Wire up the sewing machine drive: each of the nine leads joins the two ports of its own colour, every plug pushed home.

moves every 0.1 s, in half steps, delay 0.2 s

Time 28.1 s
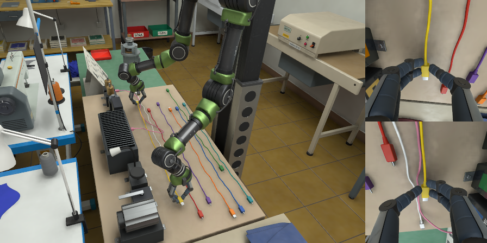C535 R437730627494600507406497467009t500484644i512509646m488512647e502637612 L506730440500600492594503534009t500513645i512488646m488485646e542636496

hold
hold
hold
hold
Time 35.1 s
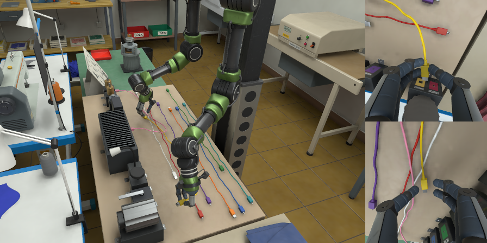C535 R453727594492600504433497426027t500477646i512522647m488521647e517637613 L510714423489599510546514412008t500512644i512488646m488485646e550637505

R493540508
R499540504
R502530501
R505520498
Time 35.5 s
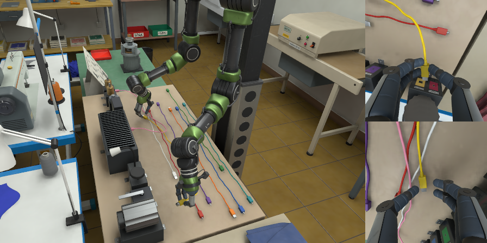C535 R450732595493600503432497427027t500477646i512522647m488521647e514637611 L510714423489599510546513412008t500512644i512488646m488485646e550637505

R509508493
R514504490
R517502489
R514502490
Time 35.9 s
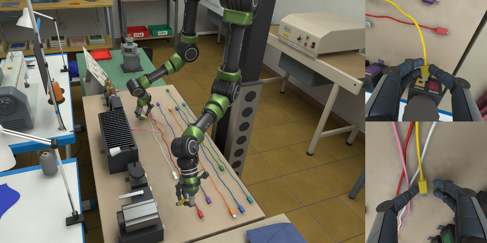C535 R451735595492600503432497427027t500477646i512522647m488521647e512637610 L510714423489599510546513412008t500512644i512488646m488485646e550637505

R511502493t500499500
Rt500504500i500496500m500496500
Ri500495500m500495500
R506504502t500504500i500495500m500495500
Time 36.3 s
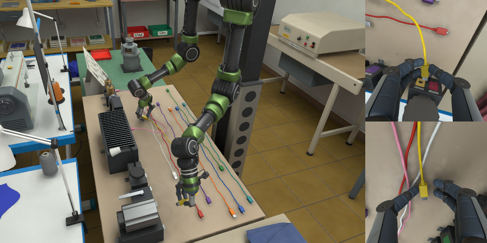C535 R452736593492600503432497426027t500478645i512522647m488521647e513637611 L510714423489599510546513412008t500512644i512488646m488485646e550637505

R505504504t500504500i500495500m500495500
R506504507t500504500i500495500m500495500
R506504507t500504500i500495500m500495500
Rt500504500i500495500m500495500
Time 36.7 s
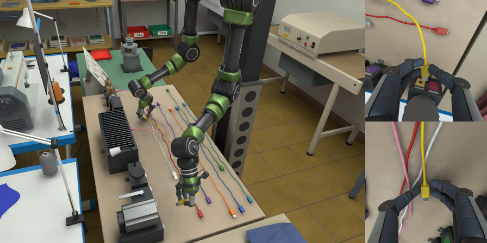C535 R453736593493600503432497426018t500482645i512517647m488516647e513637611 L510714423489599510546514412008t500512644i512488646m488485646e550637505

Rt500499500i500495500m500500499
Rt500502499i500498499m500497498
R505504504t500506498i500496498m500494498
Rt500510496i500494497m500491497
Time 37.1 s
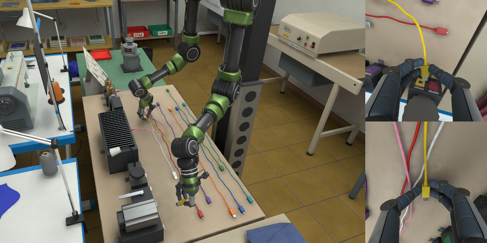C535 R453735594492600503432497427012t500484645i512513647m488513647e514637611 L510714423489599510546514412008t500512644i512488646m488485646e550637505

R503498503t500510496i500493497
R503494503
R501482503i500494498
R504472501t500505499i500496499m500494498
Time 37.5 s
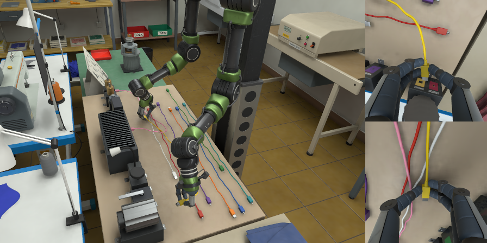C535 R454736594492600503432497427010t500485644i512512646m488512646e514637611 L510714423489599510546513412008t500512644i512488646m488485646e550637505

R502464501
R502464501
R502472501t500506498
hold
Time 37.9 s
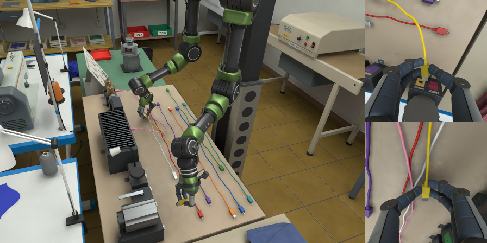C535 R454732594492600503432497427010t500485645i512512646m488512647e516637612 L510714423489599510546514412008t500512644i512488646m488485646e550637505

hold
hold
hold
R502494490500496500500t500508497i500495498m500493497
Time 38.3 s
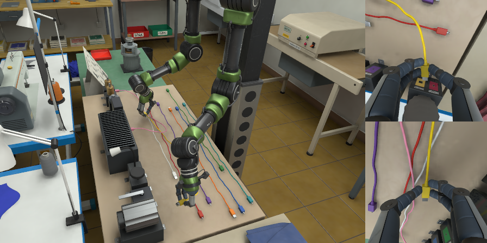C535 R454729594492600503432497427010t500485645i512512646m488512647e517637613 L510714423489599510546514412008t500512644i512488646m488485646e550637505

R505488476500488500500t500513495i500491497m500489496 L499498502500502500500
R508478450497474501500t500513494i500491496 L496498500500506500500
R511466423496458500500i500490496m500488495 L492498499500508500500
R516456395494444500500t500513495 L488500498500510500500
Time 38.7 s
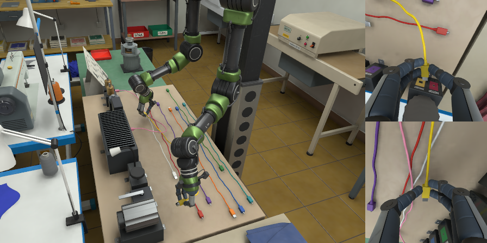C535 R454728592492600503435497424009t500486645i512512646m488512647e517637613 L509714423490599510545513412008t500512644i512488646m488485646e550637505

R519448375492434499500 L486500497500510500500
R519446362490428498500 L486500497502512501500
R521448358490426498500t500515493i500488495m500486494 L486498497502512501500
R521458356490426498500t500517492i500487494m500485493 L486498497501514503500
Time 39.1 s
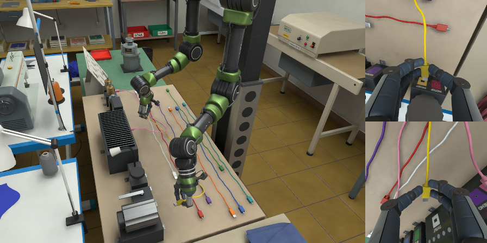C535 R456721576492600498460495409009t500486644i512512646m488512647e517637613 L507714422490599510541514410008t500512644i512488646m488485646e550637505

R521470356490426498500t500515493i500488495m500486494 L484498496499514502500
R521486356490426498500t500512495i500490496m500488495 L484504496499512502500
R521500358492426499500 L486514497500512500500
R518520370492432499500t500513495i500489496m500487495 L486536497500512500500
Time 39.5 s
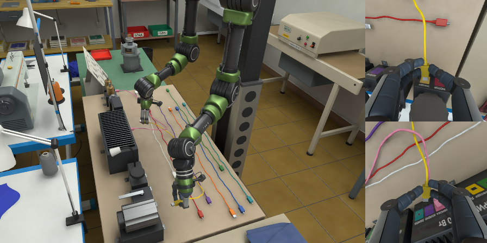C535 R459715553495599490498490400008t500486644i512512646m488512647e512637609 L505714422490599512534514407008t500512644i512488646m488485646e549637503

R518534387492440499500t500515493i500488495m500485494 L487558500500510500500
R513538419494458500500t500517492i500486494m500484493 L491564501500508500500
R510532450496474500500t500518492i500485494m500483493 L497556503
R504520478 L499534502
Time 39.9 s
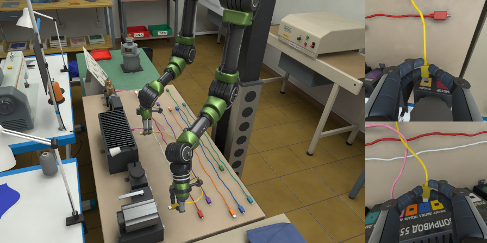C535 R462718532500599486534487407008t500486644i512512646m488512647e507636598 L503720421491599513528515405008t500512644i512488646m488485646e547637501

Rt500516493i500487495m500485494
R502504501498498499500t500512495i500490496m500488495
hold
hold
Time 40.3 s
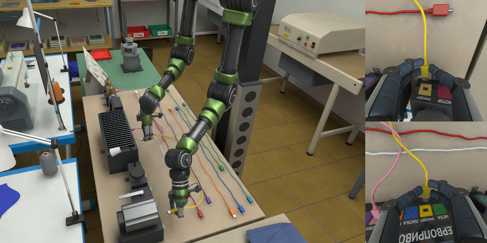C535 R463722528501599485541486410008t500487644i512512646m488512647e506635594 L502726421491599513527515405008t500512644i512488646m488485646e546637499

hold
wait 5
R496500500501498503500 L495498502
R488502498501496503500 L487500500
R475504493503492503500 L472504494496502499500
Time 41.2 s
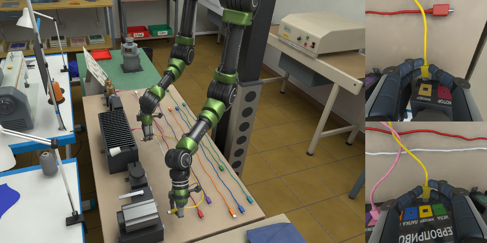C535 R463722528502599484541485410008t500486644i512512646m488512647e505635594 L502726421491599513527514405008t500512644i512488646m488485646e546637499

R463506491506490502500 L462506488
R459506489507490503500 L460506487494502498500
R463504491505492504500 L464504489
R472502494503494503500 L473502492
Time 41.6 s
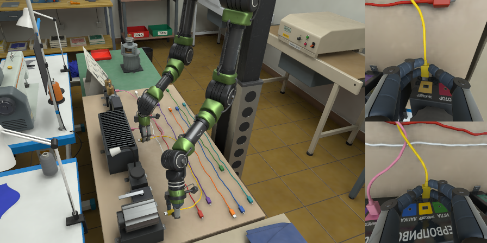C535 R459723527501599486545487412008t500486644i512512646m488512647e504635591 L498727420492599511526513404008t500512644i512488646m488485646e544636496

R481500495 L481500495
R484500496 L484498496
R486500497 L486498497
R484498496 L486498497
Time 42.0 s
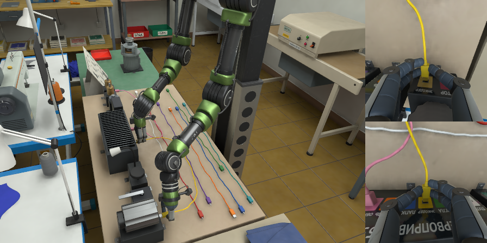C535 R454724525500599488548490413008t500486644i512512646m488512647e501633587 L493727418493599510526512404008t500512644i512488646m488485646e541636493

R482498496 L482498496
R475498493t500513495m500487495 L475496493
R466498489t500515493i500488495m500485494 L466496489
R462498488t500517492i500486494m500484493 L460496487
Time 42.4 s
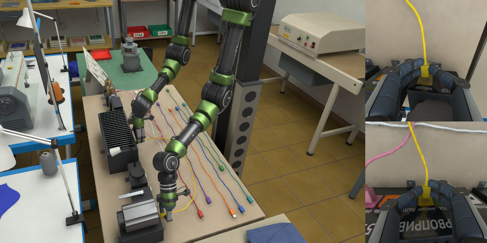C535 R452724525500599489548490413008t500486644i512512646m488513647e500632585 L492728417493599510526512404008t500512644i512488646m488486646e539635491

R457498484t500518491i500485493m500483492 L456496486
R461498485 L457496484
Rt500517492
R474496488 L475496493
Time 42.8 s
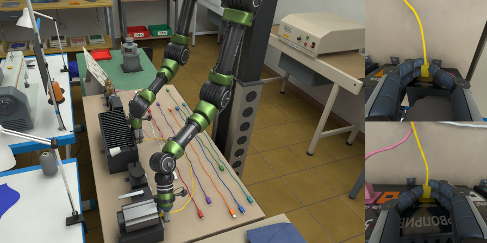C535 R450724524501599489549490413008t500488643i512513646m488513647e497631582 L490728416494599511526512404008t500512644i512488646m488486646e537634488

R488496493 L488496498
R501496498 L501496503
R510496502 L509496505
R511496504 L509496505
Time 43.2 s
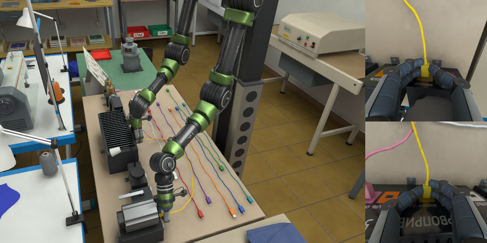C535 R450724524501599489549490413008t500488643i512513646m488513647e496631581 L490728417494599511526512404008t500512644i512488646m488486646e536634488

hold
L504496506
hold
hold
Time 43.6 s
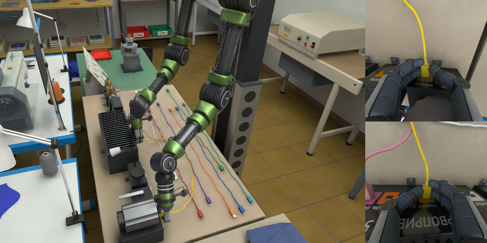C535 R450724524500599488548490413008t500487644i512512646m488513647e499632584 L490728417493599510526512404008t500512644i512488646m488486646e538635490

hold
R504498501t500515493i500487495m500484494 L500496506t500483492i500513494m500515494
R502496501t500507498i500495498m500493497 L498494506t500493497i500505497m500507497
R502492501t500497501i500503500m500502499 L498492506t500504501i500496500m500499500
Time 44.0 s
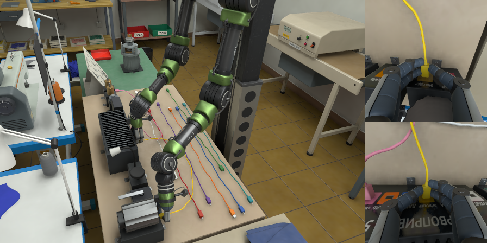C535 R450724524500599488548490413008t500487644i512512646m488513647e499632584 L490728417493599510526512404008t500512644i512488646m488486646e539635491

R502488501t500494502i500507501m500506500 L500486506t500507501i500493501m500496500
R506480502t500494501i500507501m500506500 L504478506t500507501i500492501m500495500
R509472510500502500500t500495501 L510470508
R512464532500508500500t500498500i500502500m500501500 L516462519497492501500t500501500i500498500m500498500
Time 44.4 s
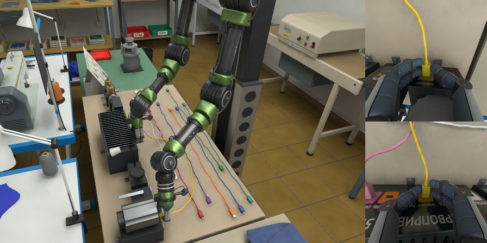C535 R451723524500599488548490413016t500483645i512516646m488516646e499632584 L490726417492599510526512404017t500518645i512484646m488484646e539635491

R509460561502518501500t500497500i500503500m500503500 L520458531497482501500t500503500i500497500m500497500
R501468601503532499500i500503500 L518466549497470501500m500497500
R491480633503544499500 L514476561497458501500
R482492653503552499500 L510488570497452501500
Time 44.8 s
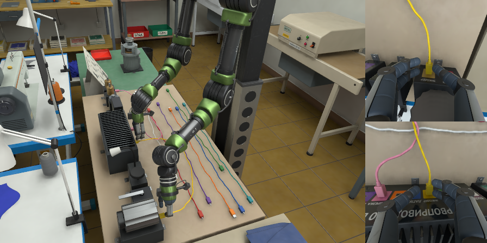C535 R452717529499599489543490410024t500478646i512520647m488520646e502634589 L492721420492599509531511406025t500521646i512480647m488480646e542636495

R478498663502556501500 L510494572498448499500
R475502664504558501500 L507496573498446499500
R477502664504558501500 L508496571498446499500
R478502663504558500500 L510496572497446501500
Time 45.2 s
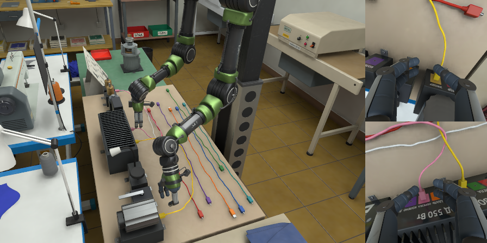C535 R449716552497599490518491402027t500477646i512522647m488522647e507637602 L494719430489599505554510416028t500523646i512479647m488478647e546637502

R478500663504558500500 L510496572497446501500
R478500663504558500500 L509498574499446502500
R477500664506556502500 L507498573499446502500
R477502664506556502500 L507498573499446502500
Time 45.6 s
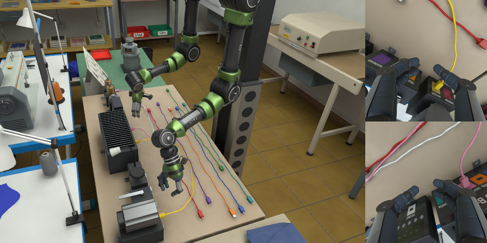C535 R445716577495600493486492401027t500477646i512522647m488522647e513637611 L495719441488599500576509435028t500523646i512478647m488478647e550637506

R475502664506556502500 L508496571500446500500
R475502664504558500500 L508496571500446500500
R475502664504558500500 L508498571500448500500
R475500664504558500500 L508498571501448503500
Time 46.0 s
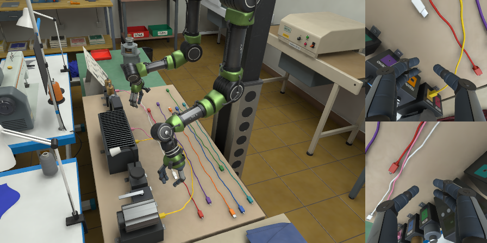C535 R441717603493600497457494410027t500477646i512522647m488522647e517637612 L495718452488599496591509460028t500523646i512478647m488478647e554637509

R475500664506558500500 L508498571501446503500
R475500666506558500500 L510496572502446501500
R475502666506558500500 L510498572502446501500
R474510663506556500500 L508506571501446498500
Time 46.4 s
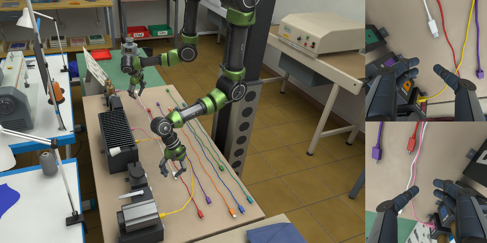C535 R437717628493600500431495428027t500477646i512522647m488522647e513637611 L496718463489599492599510488028t500523646i512478647m488478647e557637511

R475520659504554500500 L508518569501448496500
R478536645504550500500 L507536562502452494500
R482548623504542500500 L506546553503458491500
R486548591504532501500 L503548537503468491500
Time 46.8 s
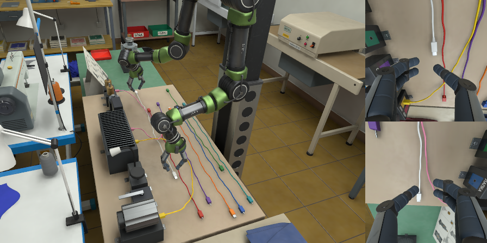C535 R433719653494600505413497451027t500477646i512522647m488522647e501636615 L497720474492599490598509516028t500523646i512478647m488478647e559637511

R491540559502520501500 L504538525503478491500
R497524531502512501500 L502524511503488493500
hold
hold
